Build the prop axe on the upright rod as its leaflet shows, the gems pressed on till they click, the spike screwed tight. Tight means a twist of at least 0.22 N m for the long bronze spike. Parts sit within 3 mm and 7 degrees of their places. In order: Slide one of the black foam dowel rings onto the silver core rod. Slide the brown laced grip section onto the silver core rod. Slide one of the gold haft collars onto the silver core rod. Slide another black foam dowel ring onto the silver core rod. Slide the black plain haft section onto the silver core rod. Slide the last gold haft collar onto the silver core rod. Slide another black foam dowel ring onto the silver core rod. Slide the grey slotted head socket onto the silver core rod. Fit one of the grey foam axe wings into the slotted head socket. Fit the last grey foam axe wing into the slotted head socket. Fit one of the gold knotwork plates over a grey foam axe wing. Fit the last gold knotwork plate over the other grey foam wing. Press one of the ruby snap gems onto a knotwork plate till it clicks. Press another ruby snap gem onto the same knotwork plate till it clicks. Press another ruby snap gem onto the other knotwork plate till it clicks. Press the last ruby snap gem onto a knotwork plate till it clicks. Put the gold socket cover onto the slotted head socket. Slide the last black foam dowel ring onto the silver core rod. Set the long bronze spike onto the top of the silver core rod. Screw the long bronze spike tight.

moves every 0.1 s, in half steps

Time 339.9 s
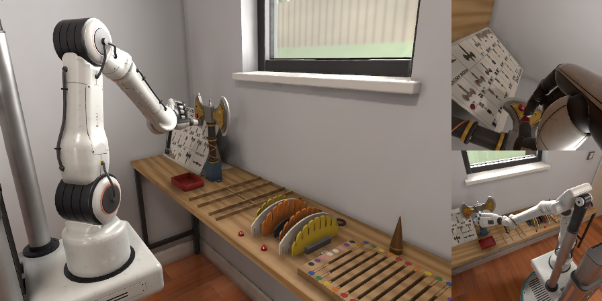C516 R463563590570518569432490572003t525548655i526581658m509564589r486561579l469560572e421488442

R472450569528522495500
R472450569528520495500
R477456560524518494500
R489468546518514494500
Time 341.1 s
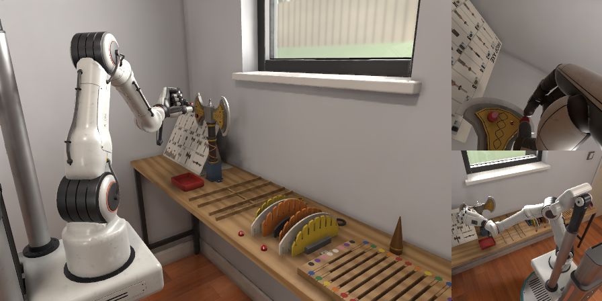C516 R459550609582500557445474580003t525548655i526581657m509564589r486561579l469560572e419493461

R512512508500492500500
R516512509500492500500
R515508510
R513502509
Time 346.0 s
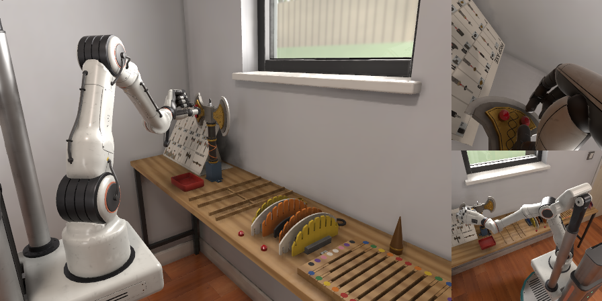C516 R464553613580501560442474578015t525541654i525591657m509563597r486558586l469557577e422495465

Rm500499507r500500505l500501504
Rt500501501m500499506r500500503l501500502
R501498496r500500503l501500502
hold
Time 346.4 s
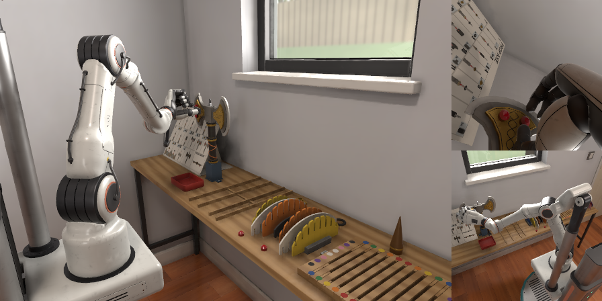C516 R464553613580501560442474578014t525542655i525592657m509562605r486558592l469557582e422495464

R501498496r500499502l500499502
R497498495
R489498488
R477498480l501500501
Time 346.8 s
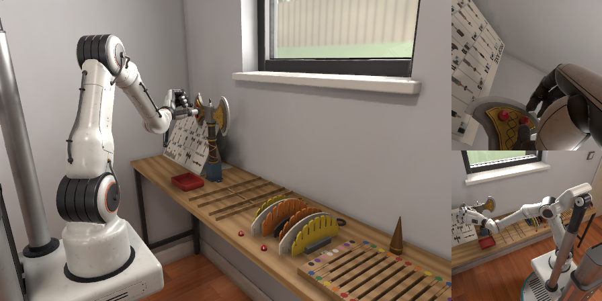C516 R463553612580501560442474578013t525542655i525592657m509562605r486557593l469556584e421495464

R465498473
R464498471
R470498477
R483498486
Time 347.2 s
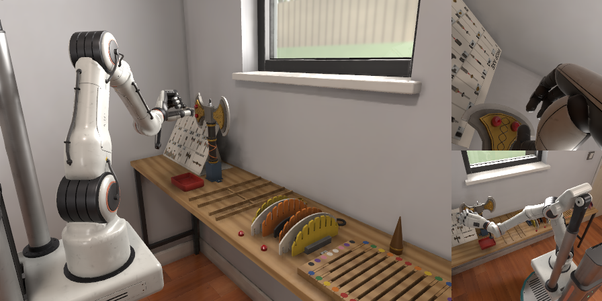C516 R456553607580501560442474577013t525542655i525592657m509562605r486557594l470556585e419493460

R492498493
hold
hold
hold
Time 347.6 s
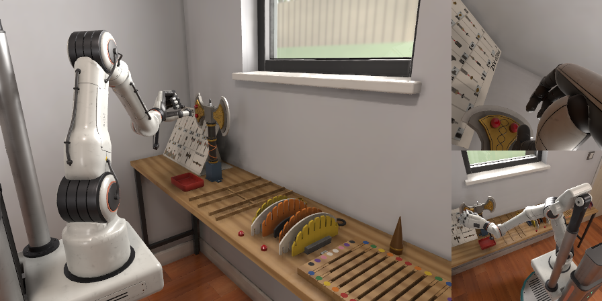C516 R455554606580501560442474578013t525542655i525592657m509562605r486557594l470556585e418493459

R501494498
R501488498e500492500
R500478497e502480501
R500470497e500470503
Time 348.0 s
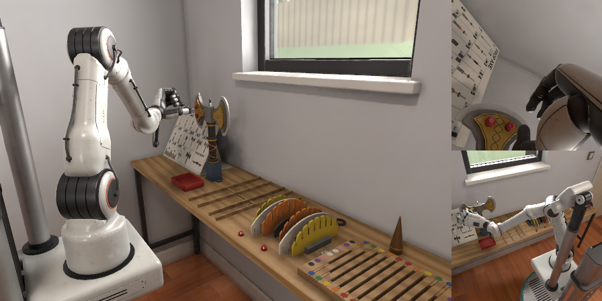C516 R455550606580501560442474578013t525542655i525592657m509562605r486557594l470556585e418490459

R500462497e500464500
R501452498e500460497
R500446497e500456494
R500452497e500458497
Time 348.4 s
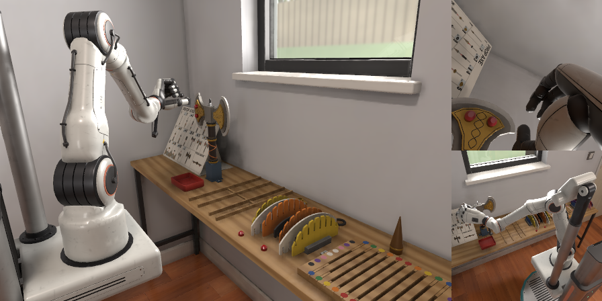C516 R455540606580501560442474578013t525542655i525592657m509562605r486557594l470556585e418482458

R500458497e500460500
R501460498e502462501
R501462498e500462503
R500460497e502460501
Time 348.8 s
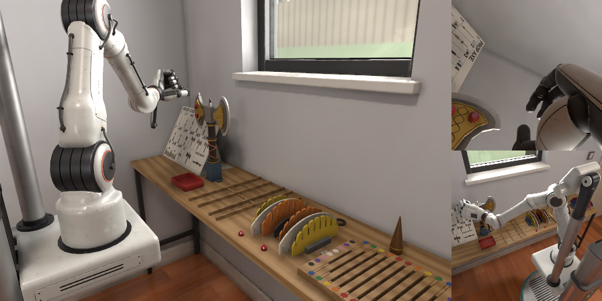C516 R455531606580501560442474578013t525542655i525592657m509562605r486557594l470556585e418473458

R500456497e500460500
R500458497e500460500
R500462497e500460503
R500460497e500460503
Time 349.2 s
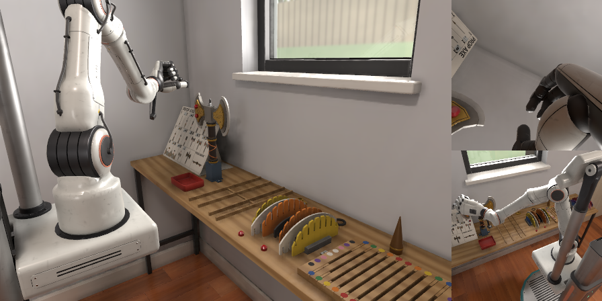C516 R455523606580501560442474578013t525542655i525592657m509562605r486557594l470556585e418464458

R501456498e500460500
R501456498e500460500
R501458496e500460500
R500458497e500460500
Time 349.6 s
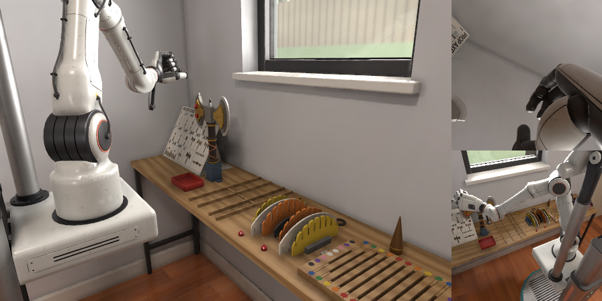C516 R455513606580501560442474578013t525542655i525592657m509562605r486557594l470556585e418455458

R500460497e500462503
R500460497e500460503
R500456497e500458500
R500456497e500460500
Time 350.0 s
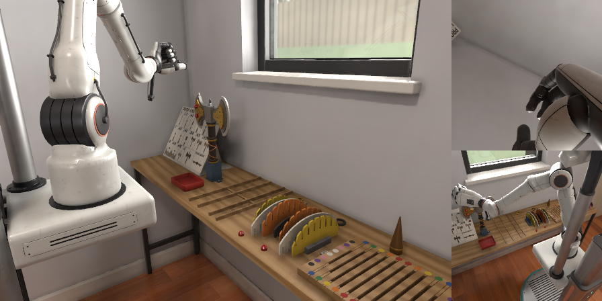C516 R455504606580501560442474578013t525542655i525592657m509562605r486557594l470556585e418446458

R500462497e500462503
R500472497e501464508
R501482498e501476508
hold
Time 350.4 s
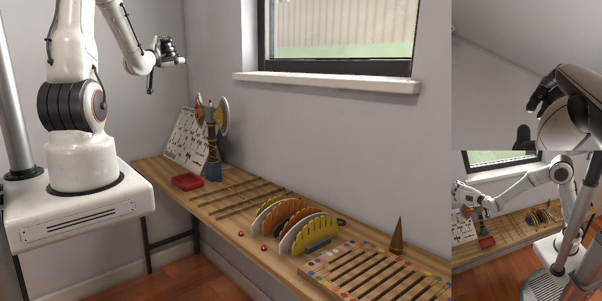C516 R455500606580501560442474578013t525542655i525592657m509562605r486557594l470556585e418439459

R501496496
hold
hold
hold
R502502494502502501500
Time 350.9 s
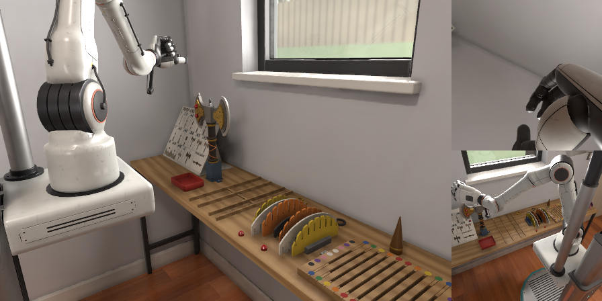C516 R455500606580501560442474578013t525542655i525592657m509562605r486557594l470556585e418439459

R505508485505504504500
R508520475509510508500
R510528467512514510500
R514540456515518516500
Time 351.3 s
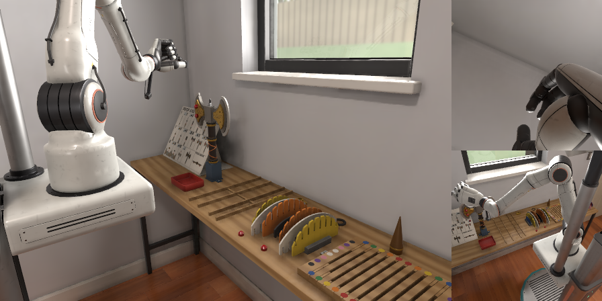C516 R457504601584502555449467579013t525542655i525592657m509562605r486557594l470556585e418439461

R518548449518524519500
R520552446520526517500
R520552446520526517500
R520552443520528517500
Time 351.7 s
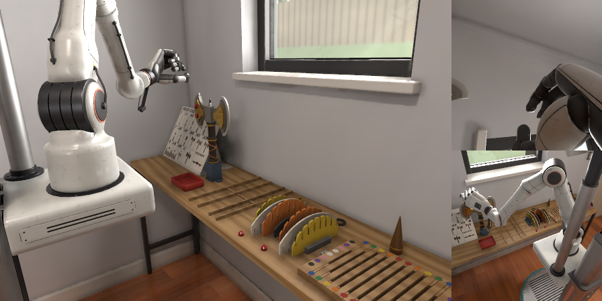C516 R461515589591509541468449580013t525542655i525592657m509562605r486557594l470556585e416443468

R520550443518528519500
R521552445518528519500
R521550445520528517500
R521552445521528518500
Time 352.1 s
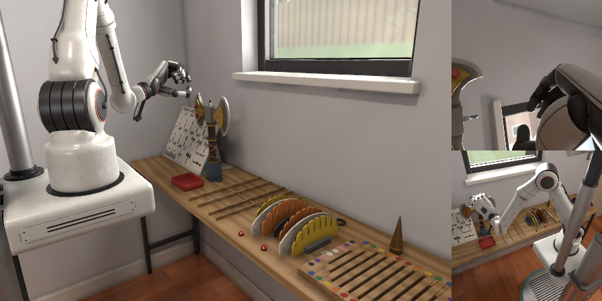C516 R466527576595517526492434575013t525542655i525592657m509562605r486557594l470556585e413447475

R521552445520528520500
R523552443518528519500
R523550443518528519500
R524550444518528519500
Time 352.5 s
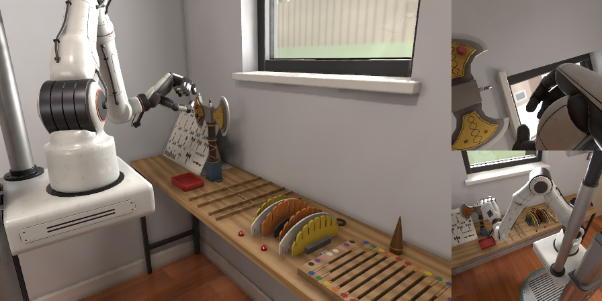C516 R470539563595529512515424563013t525542655i525592657m509562605r486557594l470556585e411452481

R524550444518528519500
R523550443518528519500
R523550443519528521500
R524550444519528521500
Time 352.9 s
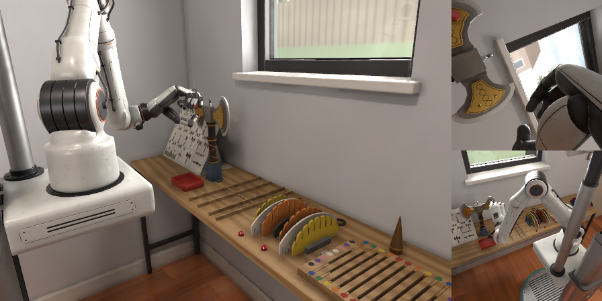C516 R475551551591542499538420546013t525542655i525592657m509562605r486557594l470556585e410455485

R526548443518526519500
R524550442518526519500
R525550440519526521500
R526550443519526521500
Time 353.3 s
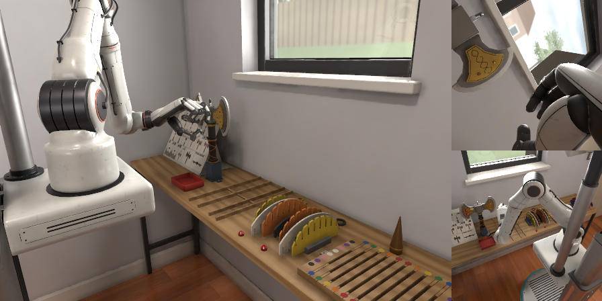C516 R480563538582556490556421525013t525542655i525592657m509562605r486557594l470556585e412457488

R527550441519526521500
R527550441519526521500
R524548442518526519500
R524548442518526519500
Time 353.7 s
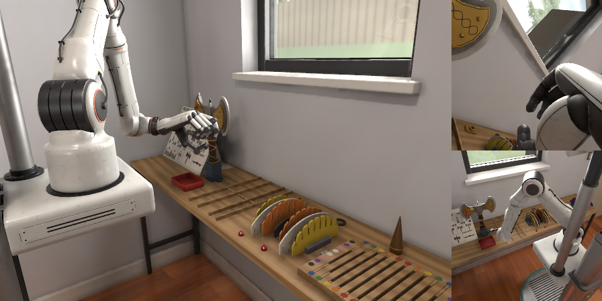C516 R485575525570569485570429501013t525542655i525592657m509562605r486557594l470556585e416458489

R525548440519524521500
R527548438519524521500
R525546440519524521500
R525548440519524521500
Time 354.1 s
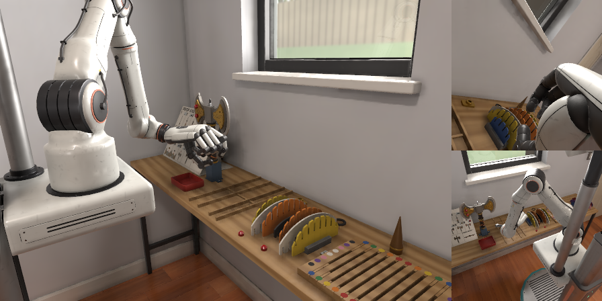C516 R490587512556581485578442478013t525542655i525592657m509562605r486557594l470556585e423457487

R527548438520524520500
R525548440520524520500
R527548438519524521500
R527548438517524520500
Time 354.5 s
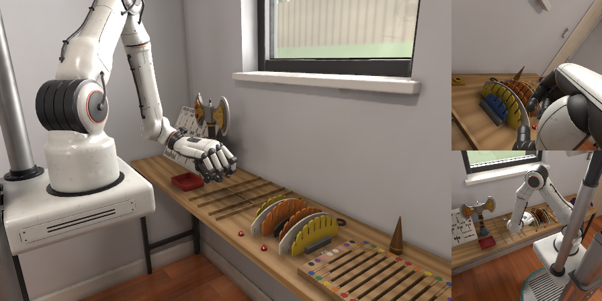C516 R495599499540591489580459455013t525542655i525592657m509562605r486557594l470556585e432457485

R527548438518524519500
R527548438520524520500
R526548436520524520500
R525548437518524519500
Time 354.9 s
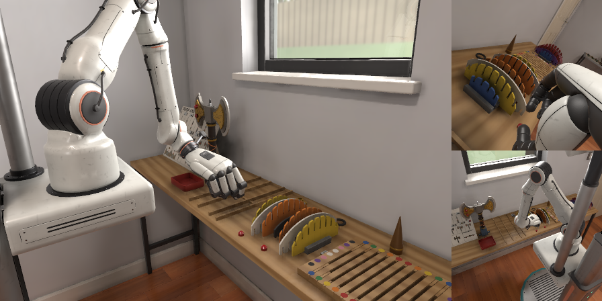C516 R500611486525597497574479436013t525542655i525592657m509562605r486557594l470556585e444457481

R524548439518522519500
R520540446515520516500
R515532455512516513500
R511520469508512509500
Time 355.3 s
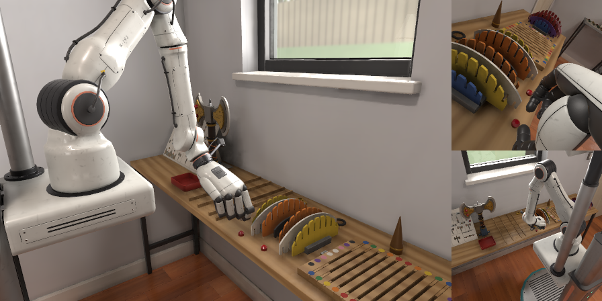C516 R503620476514599506566495425013t525542655i525592657m509562605r486557594l470556585e456458475

R507512480505506504500
R504504493502502501500
hold
hold
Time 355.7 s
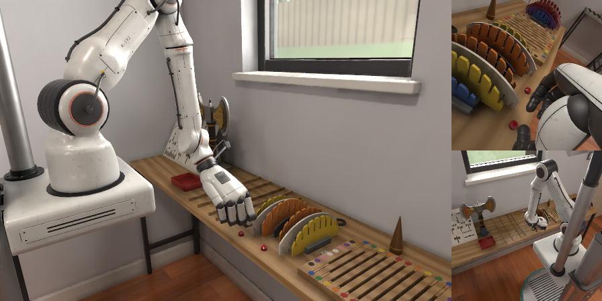C516 R504623473511599509563500422013t525542655i525592657m509562605r486557594l470556585e458459473

R500498497
R500500497
R501504498
R506512502
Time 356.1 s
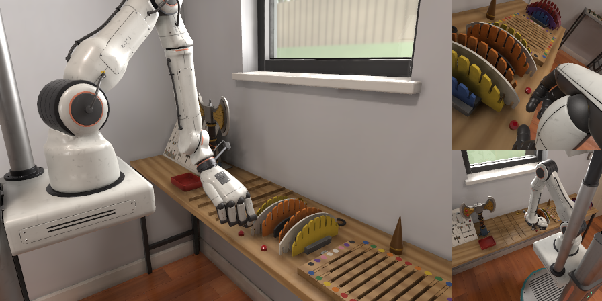C516 R505623473511599509563500422013t525542655i525592657m509562605r486557594l470556585e459459474

R510524504
R511534502
R509534502
R504530501
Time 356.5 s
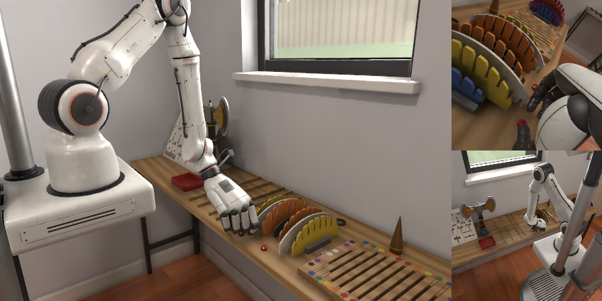C516 R507631474511599508563500422013t525542655i525592657m509562605r486557594l470556585e463466477

R500522500
R498514499
R498506499
hold
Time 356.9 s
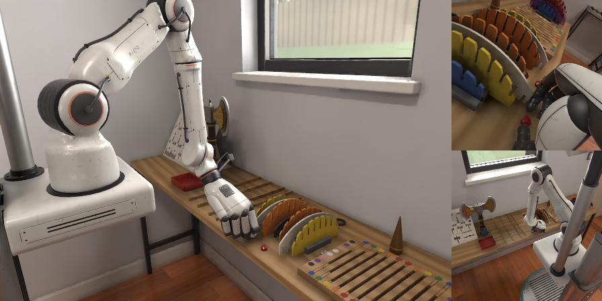C516 R507634474511599508563500422013t525542655i525592657m509562605r486557594l470556585e465469479

hold
Rt500503500i500497500
Rt499505500i500495500
Rt500504500
Rt500503500i501495500
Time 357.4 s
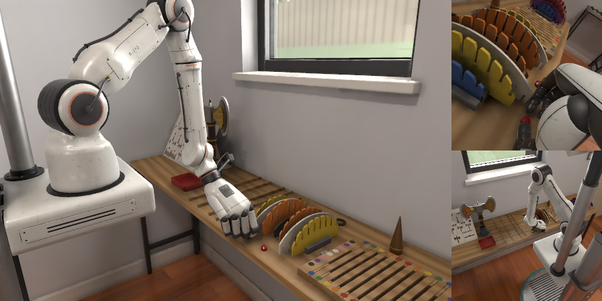C516 R507634474511599508563500422008t524545655i525588657m509562605r486557594l470556585e465469479

Rt500502500i501495500
Rt500503500i501495500
Rt500503500i500495500
Rt500501499i500498499
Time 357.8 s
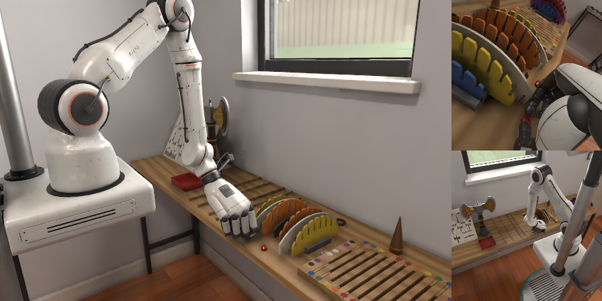C516 R507634474511599509563500422003t524548656i526583657m509562605r486557594l470556585e465469479

Rt500503498i500497498m500500498r500500498l500500498
Rm500500496r500501496l500500497
Rt501504498i501496498m500500496l500500496
Rm500500496r500501497
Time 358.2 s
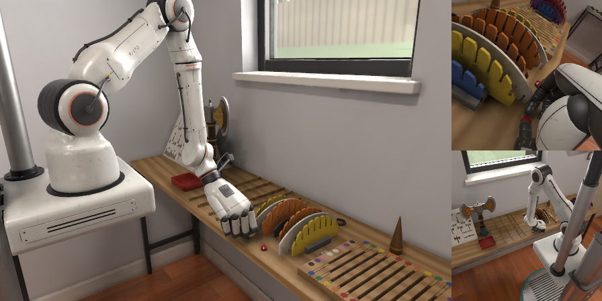C516 R507634474511599508563500422002t524548655i526582657m509562602r486558590l470556582e465469479

Rl501501498
Rt500505498i500495498r500500498
Rm500500498l500501499
Rt501506498i501494498m500500498r499500498l500500498
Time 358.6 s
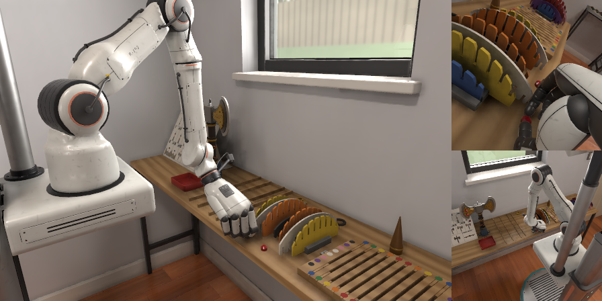C516 R507634474511599508563500422002t524548655i526582657m509562599r486558588l470557579e465469479

Ri501493497m500500497r499501497l500500498
R500492500t501507497
R500484500t501508496i502492496m500501497r500501498l501501498
R498472499t500507497i501493497m500501496r500501497l501501497
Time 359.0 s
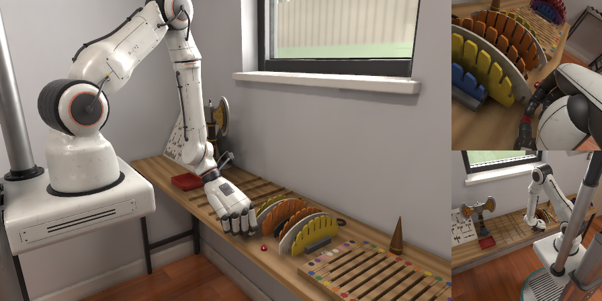C516 R507632474511599509563500422003t524548655i526582657m510562595r486559585l469557577e464468478

R500464497t501506498i501494498m500500496r500501496
R500470497m500501496l500501497
R500480497t501507497i501493496r500501497
R498490499t501508497r500502498
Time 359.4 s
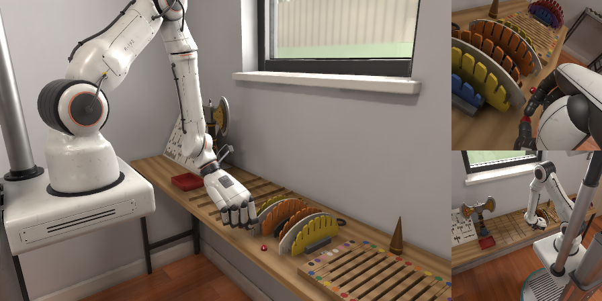C516 R507626474511599509563500422003t524548655i526581657m510564590r486560581l469559573e461462475

R498496499
Rt501506497i501494497m500500499r499501499l500501499
hold
hold
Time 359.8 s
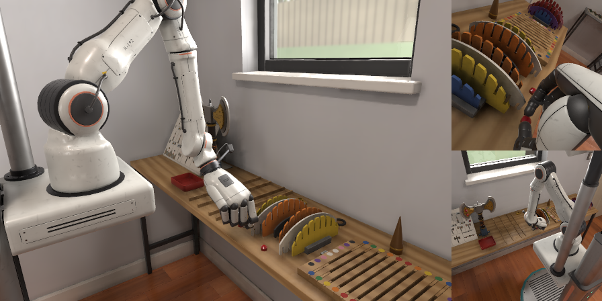C516 R507626474511599509563500422003t524548655i526582657m510564589r485561579l469560572e461462475

hold
hold
R498502499
hold
hold
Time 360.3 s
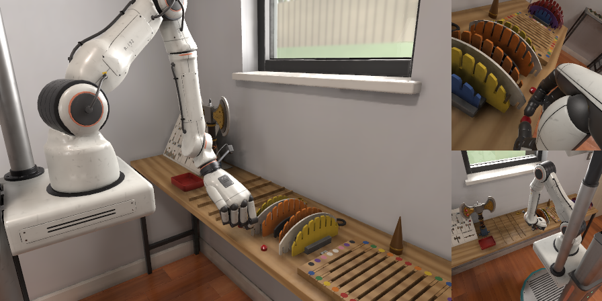C516 R507626474511599508563500422003t524548655i526582657m510564589r485561579l468560572e461462475

hold
R496492505503500497500
R490484512504500493500
R480474523505498485500
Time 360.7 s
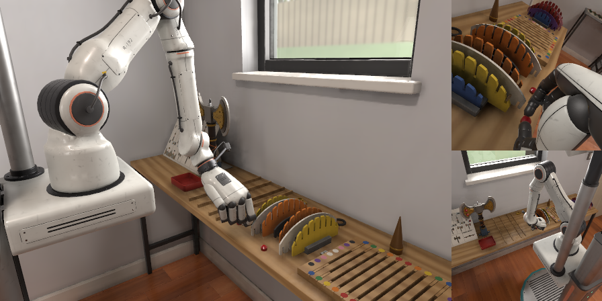C516 R506624476515598510563498422003t524548655i526582657m510564589r485561579l468560572e459461476

R474466536507498480500
R471456549509496474500
R472452557512492471500t501508497i502493496
R476452564515492468500t501509496i502492496
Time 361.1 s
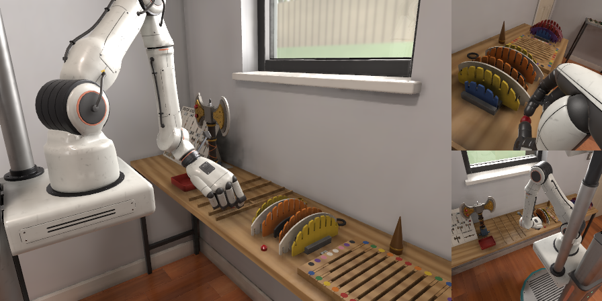C516 R501614488534592518565491425003t524548655i526581657m510564589r485561579l468560572e447458481

R482454567515492468500t501510496i502491495
R487454570515490468500t501511495i501490494
R490456570516490466500t501512495i501488494
R491456572516492466500
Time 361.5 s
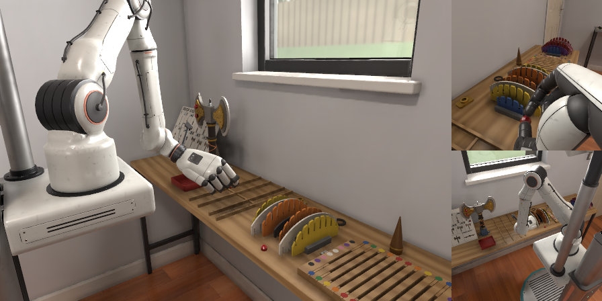C516 R499605502552581529567483427003t524548655i526581657m510564589r485561579l468560572e436460487

R491456572516492466500
R492456570516492466500
R494456569516492466500
R492456570517492465500
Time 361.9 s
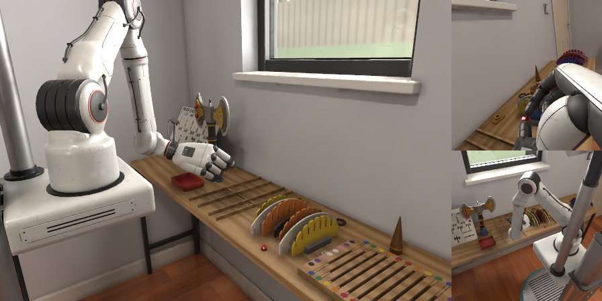C516 R498592520569559541565473429003t524548655i526581657m510564589r485561579l468560572e428465494

R491456569517492465500
R488456569516492466500
R487456568516492466500
R484458568517492465500
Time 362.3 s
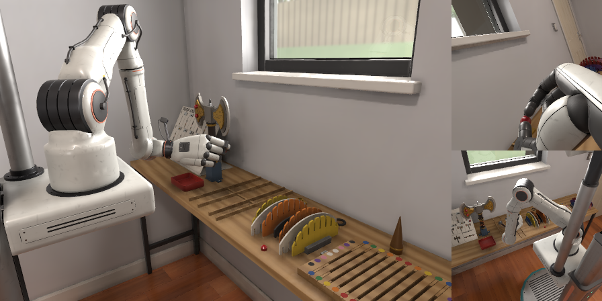C516 R496581537579536551561465429003t524548655i526581657m510564589r485561579l468560572e423473500

R481460568516492463500
R478462571516492463500
R474464573516492463500
R470468575514492465500
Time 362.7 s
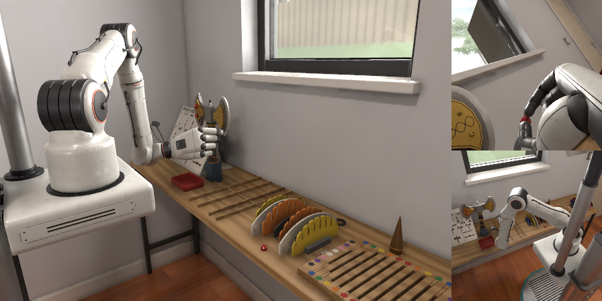C516 R491572553581509557555456429003t524548655i526581657m510564589r485561579l468560572e420485507

R470472572512492465500
R474476564511492469500
R483484554508492475500
R497490537505494485500
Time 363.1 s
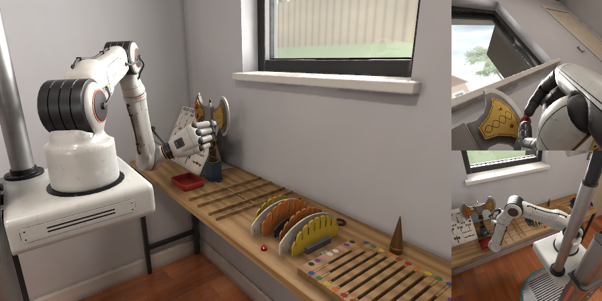C516 R486567567579490561549450428003t524548655i526581657m510564589r485561579l468560572e420497511

R511496518502496494500
R512496505
hold
R500498497t502509496i502492495
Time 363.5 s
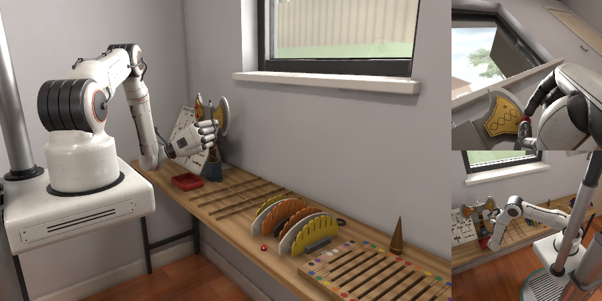C516 R487566569578488562549450429003t524548655i526581657m510564589r485561579l468560572e421499512

Rt501506498i501494497
R501498498
R506494502501500498500
R511490509503500497500
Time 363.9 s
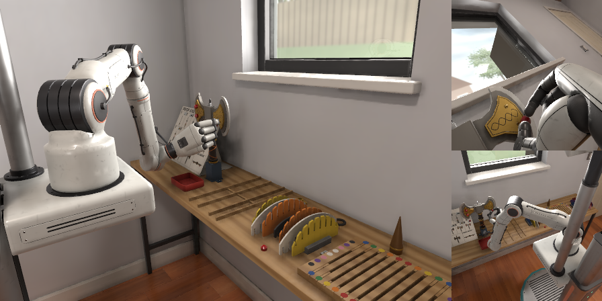C516 R488566570577488562549450429003t524548655i526581657m510564589r485561579l468560572e422499512

R514488512
R515490510
R512492508501498498500
R512496505501496498500
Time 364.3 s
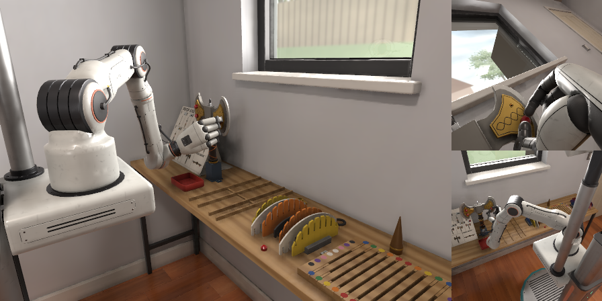C516 R491564573577486562549450428003t524548655i526581657m510564589r485561579l468560572e424500512

R513498503500492500500
R514498502500486500500
R516496503500480500500
R519498503499476502500t501507497i501494496
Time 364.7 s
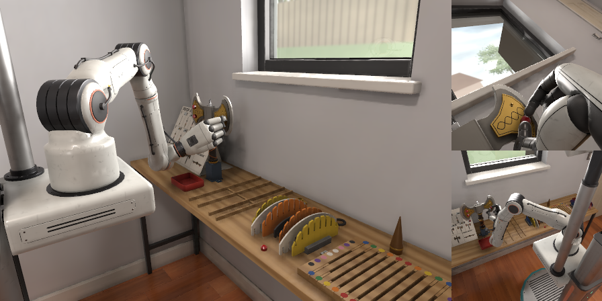C516 R494564575569485571557450435003t524548655i526581657m510564589r485561579l468560572e428499511

R520498504499474502500i501493496
R517498504500476500500t501508497i502492496
R513498503500484500500t501509496i502491495
R507498501500490500500t501508497i502492496
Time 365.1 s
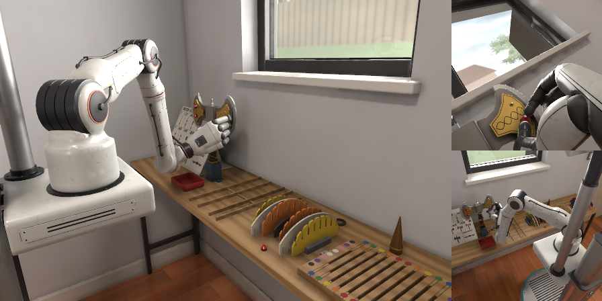C516 R497564576558486580566450444003t525548655i526581657m510564589r485561579l468560572e434497509

Rt501509496i502491495
Rt500506498i500494497
Ri500494497
hold
Rt501507497
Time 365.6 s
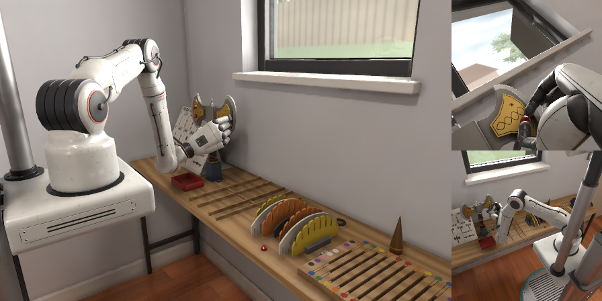C516 R497564577556486581567450445003t525548655i526581657m510564589r485561579l468560572e435496509

Rt501508497i502492496
R501498498t500507497i501494497
Ri501493496
Rt500506498i501494497
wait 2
Rt500507497
Rt500506497
hold
